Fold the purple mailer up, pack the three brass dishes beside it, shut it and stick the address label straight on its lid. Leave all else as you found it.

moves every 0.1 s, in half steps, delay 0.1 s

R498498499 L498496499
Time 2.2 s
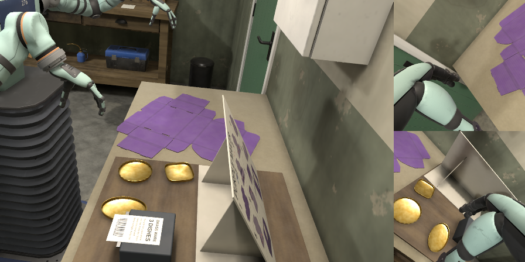C532 R441596421500600500599500490081t513490603i518589604m503590605e377591375 L475587601500600500401500510081t513510603i518411604m503411605e394581627

E508501
E526504
E542507
E542507
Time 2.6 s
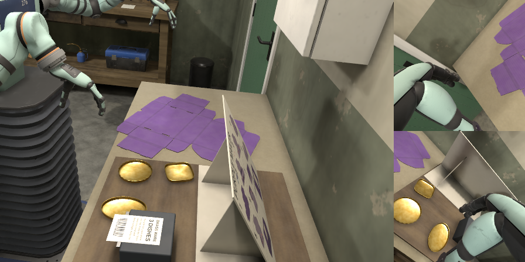C532 R441597421500600500599500490081t513490603i518589604m503590605e377591375 L475587600500600500401500510081t513510603i518411604m503411605e394581627

hold
hold
hold
hold
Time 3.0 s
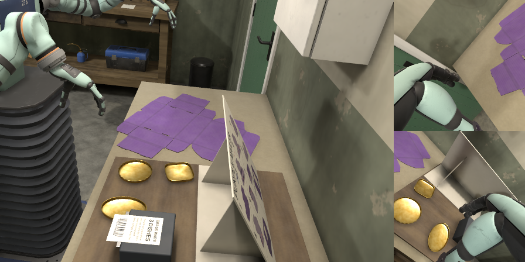C532 R441597421500600500599500490081t513490603i518589604m503590605e377591375 L475587600500600500401500510081t513510603i518411604m503411605e394581627

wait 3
R498500500e495480486 L498502500e493488507
R498514500e482436462 L498516500e478464522
R498532500e477414452 L498530500e473454529
R498544498e482424462 L498544500500500500500e476462523
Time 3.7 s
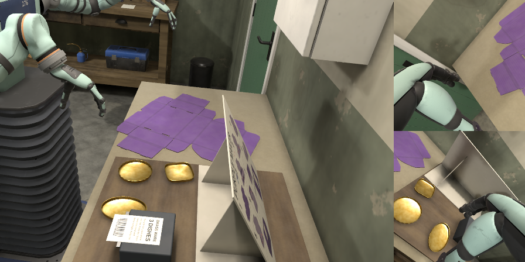C532 R441600421500600499599500490081t513490603i518589604m503590605e373580368 L475590601500600500401500510081t513510603i518411604m503411605e390575631

R500550498e488442477 L500550500e481474514
R500550500e493458489 L500548498e485484510
R500544500502500502500e504532496 L498542498e488494505
R500538498e510576499 L496530500e494506501
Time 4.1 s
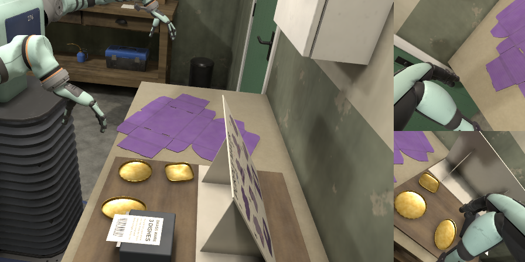C532 R441611421499600499599501490081t513490603i518589604m503590605e372576365 L476602601499600500401499510081t513510603i518411604m503411605e386571633

R500528498500500502500e510554499 L496514500e496512500
L494500499e494500501
hold
hold
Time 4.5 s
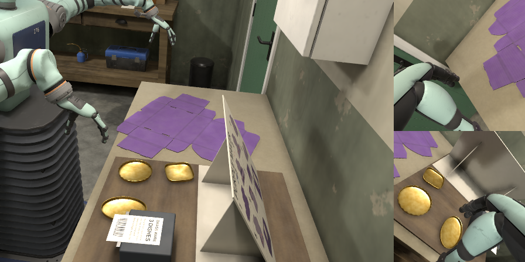C532 R442616421498600500599502490081t513490603i518589604m503590605e373582365 L476605600500600500401500510081t513510603i518411604m503411605e386572633

hold
hold
B500502500
B499512502
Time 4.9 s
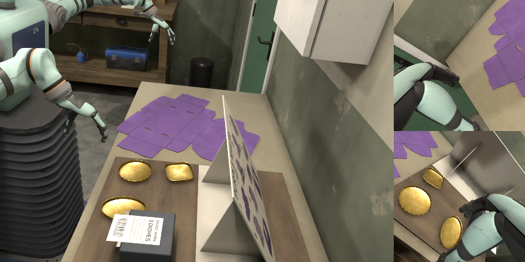C532 R441616421498600500599502490081t513490603i518589604m503590605e373582365 L475605601500600500401500510081t513510603i518411604m503411605e385572633

B498526505
R497494510 B497540507
B496550509
B496555510
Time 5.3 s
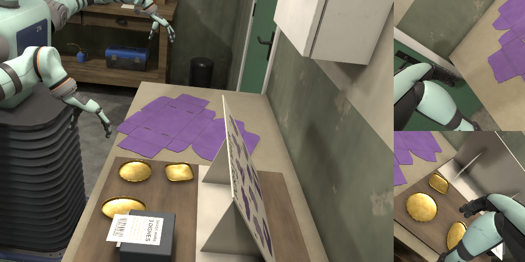C532 R443617435498600500600502491081t513490603i518589604m503590605e377582382 L474604615500600501400500509081t513510603i518411604m503411605e383573650

B496556510
B496551509
B497542508
B498529506
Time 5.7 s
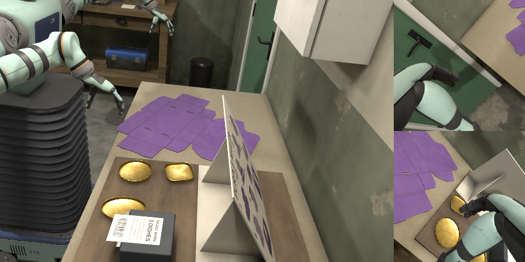C532 R445616461498600499600502494081t513490603i518589604m503590605e379582400 L471606642500600500400500506081t513510603i518411604m503411605e380572669

B499514503
hold
hold
hold
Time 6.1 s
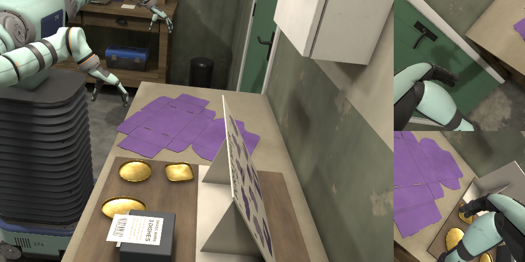C532 R446616469498600499600502495081t513490603i518589604m503590605e380582409 L470605650500600500400500505081t513510603i518411604m503411605e379571677

hold
hold
hold
hold
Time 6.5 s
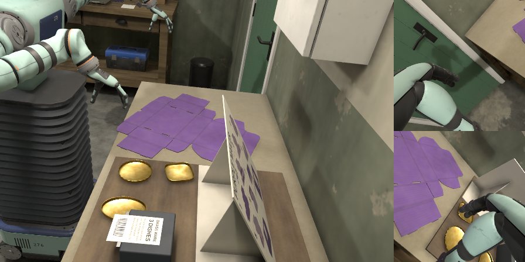C532 R446616469498600500600502495081t513490603i518589604m503590605e381582409 L470605650500600500400500505081t513510603i518411604m503411605e379572677

hold
hold
Lm500502500
Li498500500m500517498
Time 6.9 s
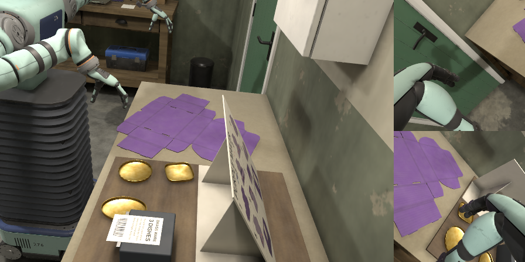C532 R446616468498600500600502495081t513490603i518589604m503590605e381582409 L470605649500600500400500505081t513510603i518411604m503411605e379572677

Li496500500m500540486
Li495500500m501548466
Lm502536461
Lm502516470
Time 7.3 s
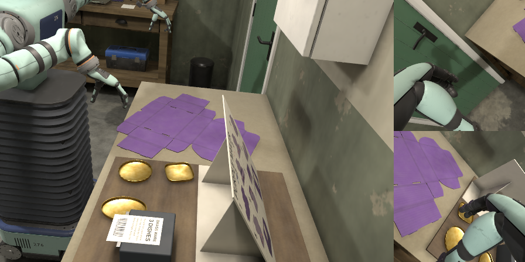C532 R446616468498600500600502495081t513490603i518589604m503590605e381582409 L470605650500600500400500505069t513510603i514411604m503447593e379572677

hold
Lm500501495
hold
Rm500498500
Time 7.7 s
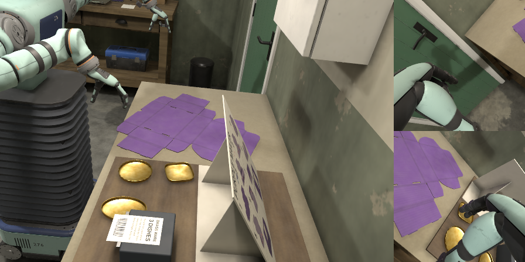C532 R446616468498600500600502495081t513490603i518589604m503590605e381582409 L470605649500600500400500505060t513511603i513413604m505463563e379572677

Ri498500500m500483498
Ri496500500m500460486
Ri495500500m501451466
Rm502464461
Rm502484470
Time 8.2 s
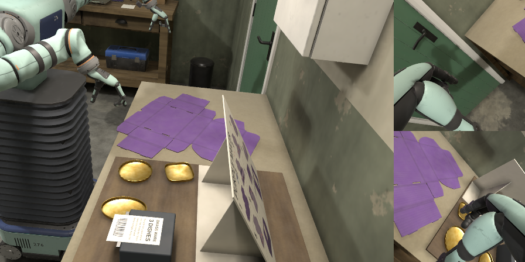C532 R446616468498600500600502495064t513490603i514589604m504545585e381582409 L470605649500600500400500505060t513511603i513413604m505464563e379572677

hold
Rm500499495
Rt500501500i500499500 Lt500499500i500501500
R511512487502492498500t500506501i500494500 L498520492500510498500t500494501i500506500
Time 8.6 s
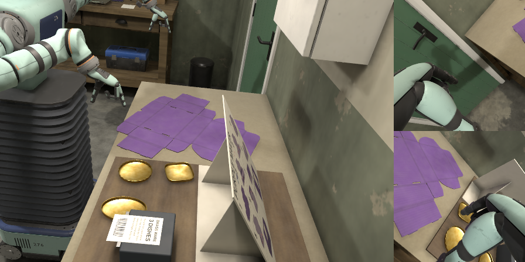C532 R446616468498600500600502495060t513490603i513587604m505537563e381582409 L470605649500600500400500505060t513511603i513413604m505464563e379572677

R529532471502482494500t500509499i500488493 L497550480500524494500t500491499i500512493
R543560476504470490500t500513495i500489491 L502576456500538492500t500487495i500511491
R552584500503460486500t500514488i500489486 L511592429500552490500t500486488i500511486e522588493
R536576548503456486500t500511488i500497494 L521584403499558488500t500489488i500503494e539600484
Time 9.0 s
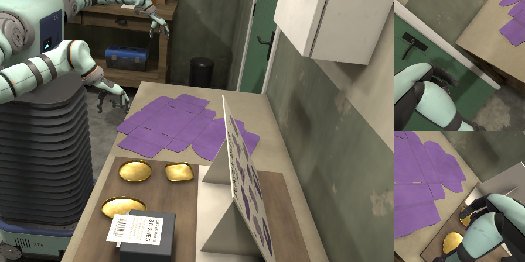C532 R452624465502600502600498509044t513499603i513575600m505536563e377594409 L470616645503600500402503522044t513501603i513425600m505464563e379580677

R505548604505454486500t500506492i500497495 L530562382497560486500t500494492i500503495e563592471
R484536631505452484500t500503496i500498498 L536540372497560486500t500497496i500502498e578584460
R476540633505452484500t500502501i501496499m500500499 L538526368497560486500t500498501i501504499m500500499e588576448
R479548601505460486500t500498500i500500499m500501500 L538520366499560486500t500502500i500500499m501500500e593568437
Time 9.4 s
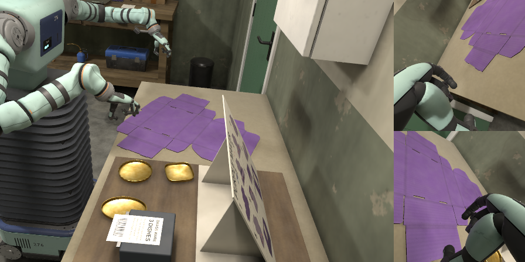C532 R456638483511599507590487542030t513510592i513569592m505536563e381614418 L477631620512599496422512562031t513490592i513431592m505464563e391600672

R487552557506470490500t499501500i500498499 L540520366499560486500t499499500i500502499m500500499e595558425
R493538522504482494500t500507498i501493498m500500498 L538528368497560486500t500493498i501507498m500500498e590554414
R496514506t500502498i500499500m500499500 L538538372497560486500t500498498i500501500m499500500e582548404
Rt500499499i500502501 L527550405499550488500t500501499i500498501m500500501e560542417
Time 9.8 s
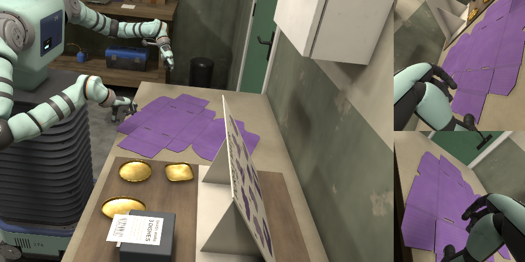C532 R454648498516598512577479561028t513511592i513566591m505537562e380625425 L487637591518598488459518589028t513489592i513434591m505463562e411613656

Rt500497500i499504501m500500501 L514556449500538492500t500503500i499496501e529534441
Rt500498500 L503540480498522494500t500502500e510522467
Le503508488
hold
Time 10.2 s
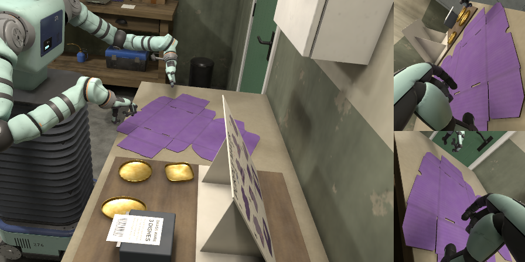C532 R454648498516598513577479561028t513511591i513567592m505536562e380625425 L491648577520596482488521597028t513489591i513433592m505464562e420620643

L498498502500500500500
hold
hold
R498498500 L498496500
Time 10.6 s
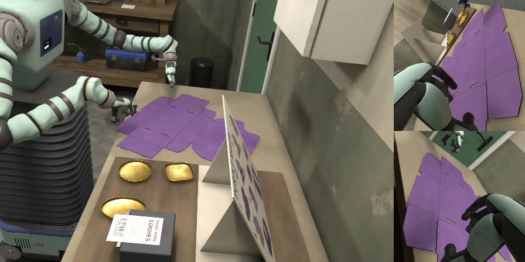C532 R453648498516598513577479561029t513511591i513568592m505537562e380625425 L491648577520596481489521597029t513489591i513432592m505464563e419621643

hold
R496496500 L496492502
hold
hold
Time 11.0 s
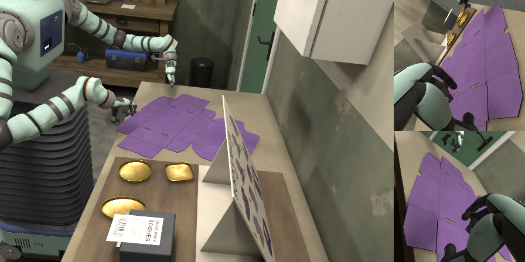C532 R453648498516598513577479561029t513511591i513568592m505537562e380625425 L491648577520596481489521597029t513489591i513432592m505464563e419620643

R498496502
hold
R498498500 L498498500
R498504500 L498504500
R498510502 L498510500
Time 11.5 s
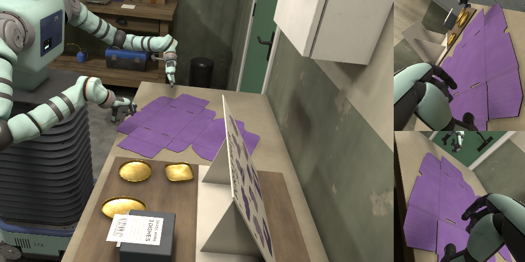C532 R453648498516598513577479561029t513511591i513568592m505537562e380625425 L491648577520596481489521597029t513489591i513432592m505464563e419620643

R498516504 L498518498
R498522504 L496522498
R498524502 L496524500502500500500
R498522502 L498524500
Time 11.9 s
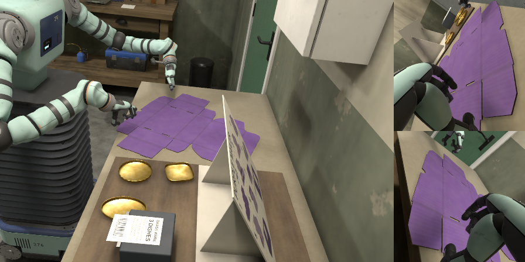C532 R453652499516598513577479561029t513511591i513568592m505537562e378627426 L491652577520596481489521597029t513489591i513432592m505464563e418622642

R498522504 L498526498
R498522504 L498524498
R500518504 L498518500
R500512502 L496512500
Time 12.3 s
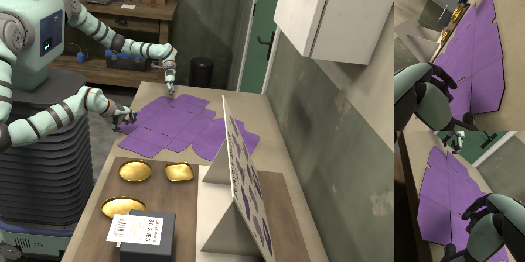C532 R453658499516598513577479561029t513511591i513568592m505537562e377630428 L491658576520596482489520597029t513489591i513432592m505463563e418625640

R498512502 L496512498
R498512504 L498512496
R500512502 L498512498
R500510502 L498510498
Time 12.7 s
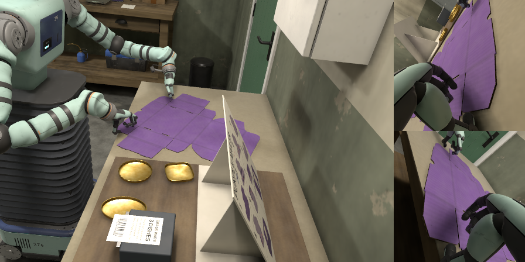C532 R453662500516598513577479561029t513511591i513568592m505537562e376632430 L490662576520596482489520597029t513489591i513432592m505464563e417627639

R500504506 L496504494
R504502510 L494504490
R506502510 L494502490t501500500
R504502508 L496502492
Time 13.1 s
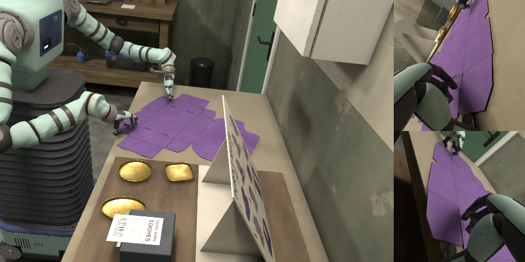C532 R454663502516598513577479561029t512511591i513568592m505537562e377633431 L490663575520596483489520597029t512489591i513432592m505464563e417627638

L496502494
R500502504t501501500 Lt502499500
Lt503499500
R500502502502500500500t502502500
Lt504499500
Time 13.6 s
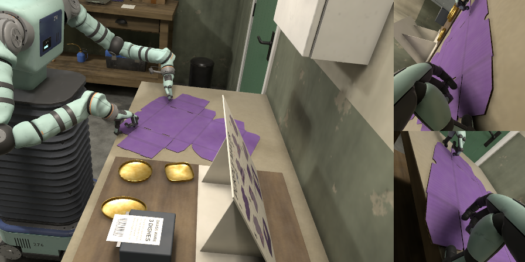C532 R454663502516598512577480561029t512510591i513568592m505537562e377633432 L489663574520597483489520597029t511490591i513432592m505464563e417627638

hold
Rt502502499 Lt505498500
R502500500502496500500e500500502 L486502499498496502500
R504500498502492500500 L472502501498492504500t505498499
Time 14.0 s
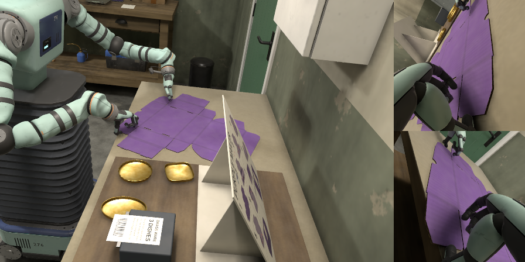C532 R454663502515598513576480562029t513510591i513568592m505537562e378632431 L489663575519597483488520597029t511490591i513432592m505464563e416627639

R502500496500488500500t502502499 L460502504498488504500t505498499
R500500494500486498500t502503499 L450502504496484504500t506498499
R500500494500484496500 L442502505496482506500t507498499
R500500496500482496500 L438502505496482506500
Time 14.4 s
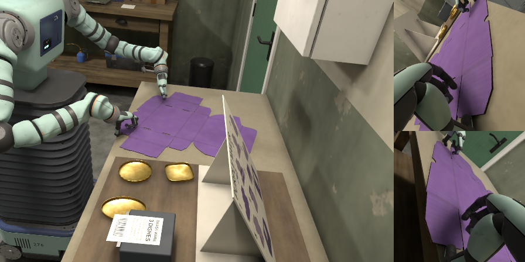C532 R455663500515598514570480569029t513511590i513568592m505537562e379629428 L481663576518597484478520596029t510489591i513432592m505463563e410628644

R502500496500482496500 L438502503496482506500t508498499e443516523
R504500496498482496500 L438500501496482506500t508498499
R504500500498484496500 L442500499496482506500t508498499
R506498502498484496500 L448500496496482504500
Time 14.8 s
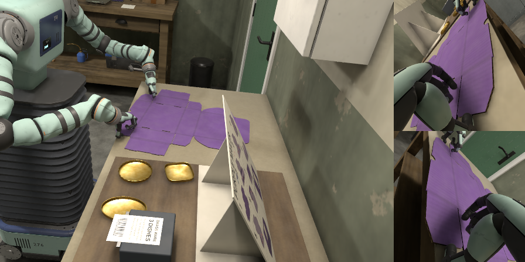C532 R455663498515598513558480579028t512511590i513568592m505537562e383623424 L467663579516598486464519591028t512489591i513432592m505463563e396630651

R506498502500486496500 L456502496496486504500t507498499
R502498502500490498500t503502499 L466500496496488504500
R500496498 L478498503
R508492490502500498500 L500494510
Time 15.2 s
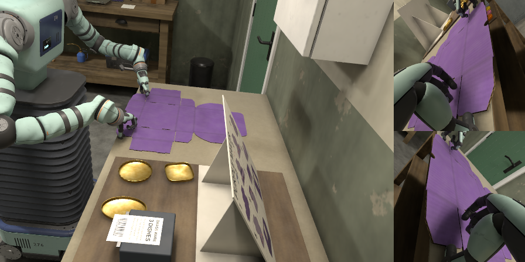C532 R456663498516598513551480584028t512511591i513568592m505537562e385621423 L460663579515598486456520588028t514488590i513432592m505463563e390631653

R553476483500502496500t503502499 L553478512500498498500
R601462483498502496500t501500500 L603462509502496494500t498501500e579486478
R628472488496502496500t498498501 L628472502502496494500t495502501e592490460
R634488494496504494500 L634488496504498494500t494502501e596490445
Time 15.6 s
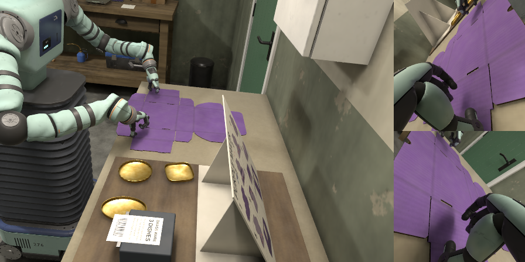C532 R475658494518598512551480584027t515513590i513568592m505537562e398618427 L479658581518597486455520587027t517488590i513432592m505463563e403628649

R634494496496504492500 L634496494504498494500e593486434
R626498498496504492500 L626500492504496492500
R600508501 L600506489
R568514503498502494500 L568512491502498494500
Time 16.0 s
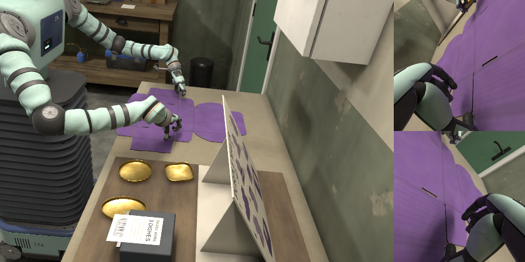C532 R501658494522597510552480583028t513511591i513568592m505537562e412617437 L504659579521597489455520587028t513489591i513432592m505463563e418626638

R534508502 L534508496502498496500
R508500502 L508500500
L498496500
hold
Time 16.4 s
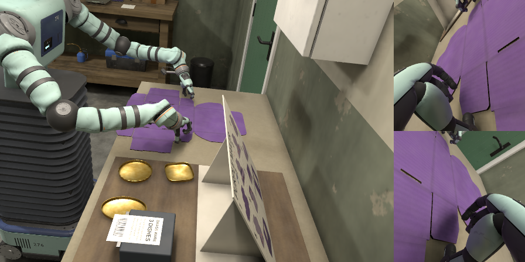C532 R508660494524597509552480583028t513511591i513568592m505537562e419617444 L511660578523597489454520587028t513489591i513432592m505463563e425624631

R498500500 L498498500
R500506500 L494504500
R500510500 L490508500
R498510502 L492508500
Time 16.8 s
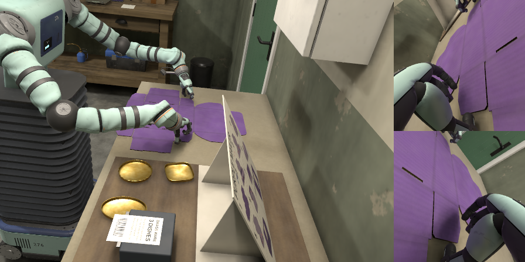C532 R508662494524597509552480583028t513511591i513568592m505537562e419618445 L511661579523597490454520587028t513489591i513432592m505463563e424624631

R498508502 L496508498
R498504506 L498504492
R499502512 L497502488t499500500
R501502512 L499500488
